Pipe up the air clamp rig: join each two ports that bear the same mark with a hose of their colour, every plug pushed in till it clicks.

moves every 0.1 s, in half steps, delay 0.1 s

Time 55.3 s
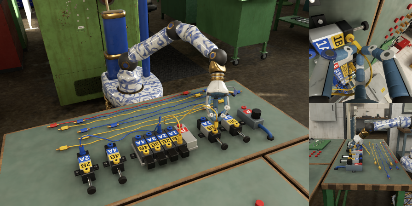C532 R557650458491574434490433426010t500483647i510505645m490505646e524593571

hold
R500502500
hold
hold
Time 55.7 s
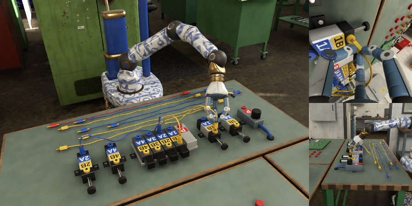C532 R556651458491574434490433426010t500483647i510505645m490505646e524593571

R500508500
R500518500
R500524502
R501526502
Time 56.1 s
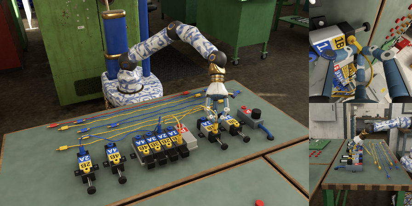C532 R557652459491574433490433427011t500483647i509507646m490507646e524594571

R501526504
R501532504i493494496m507495497
R501536502i493493496m507494497
R501540502
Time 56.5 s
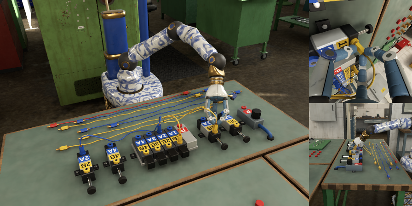C532 R557655460491573432490432427016t500483647i509512646m490513646e525594573

hold
hold
R499518494
R500508492
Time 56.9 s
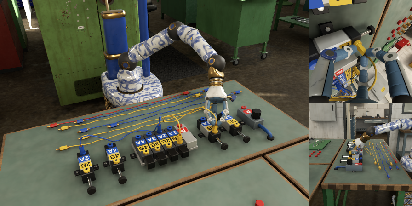C532 R557656460491573432490431428020t500483647i509515646m490516647e526595574

R498498489
R499492487
R500490492i493494496m507495497
R499492496i493498497
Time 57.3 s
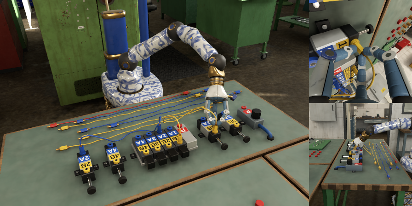C532 R557655459491574433490432427012t500483647i510508645m490508646e525595572

R500494498i494501498m506499498
Ri493501498m505499498
R500496500m506498498
Ri491500497
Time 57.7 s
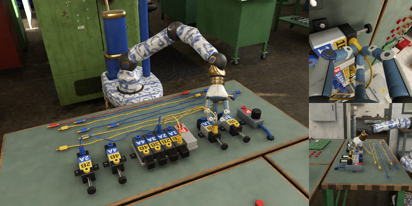C532 R557654458491574434490433426010t500483647i509505645m489505647e525594571

Rt500499500i507504502m495504500
Rt500498500i510506502m493506500
Ri511506502m493507500
R499496504i505503500m495504500
R500490510i500500499
